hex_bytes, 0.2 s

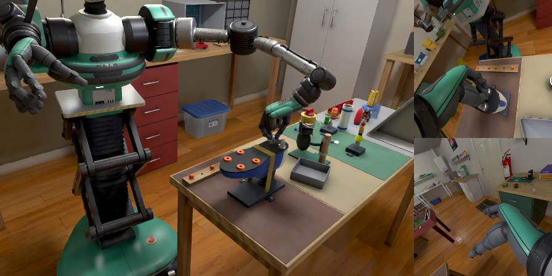R -253 205 557, 81 54 -25, -26 -6 -96, 96, tips 15 -12 123, 21 106 124, 4 106 125, -13 107 122, -28 104 102. L 229 444 888, -2 100 0, 99 1 -16, 5, tips 15 -36 124, 24 -55 125, 7 -59 125, -10 -43 56, -22 -42 51. Base. Camera 614, 2 46 89, 100 -5 0

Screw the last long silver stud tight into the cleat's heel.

8008008008008008000008008008008008008008008008008008008008008008007FC8018007FC800834FFF800800800800800800800800800800800800800800800800800800
